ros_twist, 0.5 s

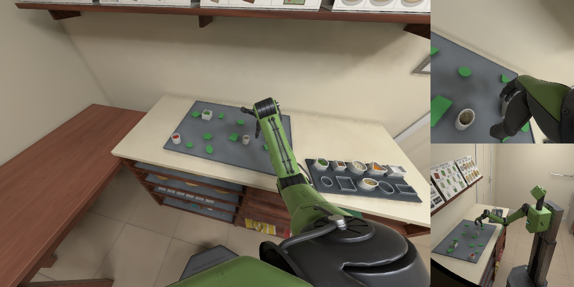R 554 -403 99, 0 0 -100, 59 -80 0, 63, tips 15 8 124, 24 86 125, 6 86 125, -10 40 66. Base. Head -18 48. Camera 124 -24 593, 64 -21 -74, -31 -95 0

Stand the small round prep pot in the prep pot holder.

twist: {linear: {x: -0.002, y: -0.003, z: 0.000}, angular: {x: 0.00, y: 0.00, z: -0.01}}
gripper: {position: 0.063}
thumb: {thumb_x: 0.000, thumb_y: 0.000, thumb_z: 0.000}
index: {index_x: 0.000, index_y: 0.000, index_z: 0.000}
middle: {middle_x: 0.000, middle_y: 0.000, middle_z: 0.000}
ring: {ring_x: 0.000, ring_y: 0.000, ring_z: 0.000}
cmd_vel: {linear: {x: -0.025, y: -0.001}, angular: {z: 0.217}}
head: {pan: 0.00, tilt: 0.00}
